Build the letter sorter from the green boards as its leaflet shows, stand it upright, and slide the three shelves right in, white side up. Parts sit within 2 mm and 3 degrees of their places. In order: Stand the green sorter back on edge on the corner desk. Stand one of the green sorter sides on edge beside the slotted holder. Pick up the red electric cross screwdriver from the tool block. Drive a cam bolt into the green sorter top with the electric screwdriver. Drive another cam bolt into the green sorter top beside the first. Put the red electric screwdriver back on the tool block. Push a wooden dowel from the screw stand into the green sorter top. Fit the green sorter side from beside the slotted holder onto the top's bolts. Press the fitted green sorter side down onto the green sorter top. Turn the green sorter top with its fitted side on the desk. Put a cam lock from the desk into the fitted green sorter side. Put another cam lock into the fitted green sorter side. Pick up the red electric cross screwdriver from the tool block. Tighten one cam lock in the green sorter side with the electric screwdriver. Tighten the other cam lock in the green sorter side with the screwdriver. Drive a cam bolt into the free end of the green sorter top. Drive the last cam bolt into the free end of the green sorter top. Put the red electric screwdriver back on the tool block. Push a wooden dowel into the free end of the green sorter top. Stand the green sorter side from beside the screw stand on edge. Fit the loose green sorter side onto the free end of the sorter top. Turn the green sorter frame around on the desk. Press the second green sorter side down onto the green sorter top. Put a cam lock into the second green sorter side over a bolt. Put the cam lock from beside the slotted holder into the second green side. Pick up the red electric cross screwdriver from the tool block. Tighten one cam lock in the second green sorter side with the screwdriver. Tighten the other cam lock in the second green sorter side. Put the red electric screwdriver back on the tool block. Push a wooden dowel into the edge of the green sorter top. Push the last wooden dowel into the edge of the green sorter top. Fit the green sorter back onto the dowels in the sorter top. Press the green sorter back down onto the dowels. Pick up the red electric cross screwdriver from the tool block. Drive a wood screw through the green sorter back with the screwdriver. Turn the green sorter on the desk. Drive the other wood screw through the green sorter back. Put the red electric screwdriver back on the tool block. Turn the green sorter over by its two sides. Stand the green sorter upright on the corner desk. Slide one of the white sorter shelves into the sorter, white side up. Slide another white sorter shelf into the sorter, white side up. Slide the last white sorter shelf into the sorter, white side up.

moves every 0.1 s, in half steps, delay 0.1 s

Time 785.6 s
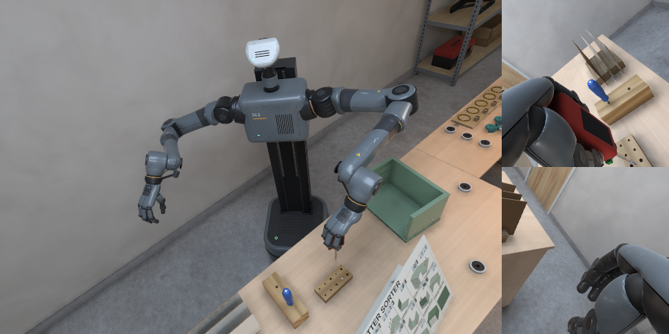C544 R365715419495599489459488410031t517523623i526570624m506570624r485571621e363697534 L529716381499600499580501561036t517478623i526428625m506424625r486434621e599658468

L500400502
L500426500
L500452500
L500474500
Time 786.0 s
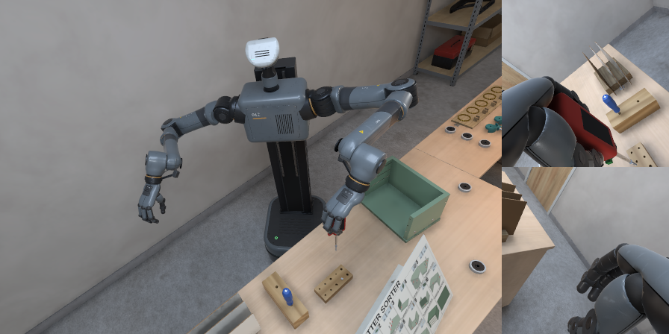C544 R365715420495599489459488410031t517523623i526570624m506570624r485571621e363697534 L529694381499600499580501561036t517478623i526428625m506424625r486434621e598653469

hold
hold
hold
B500500502
B500500508
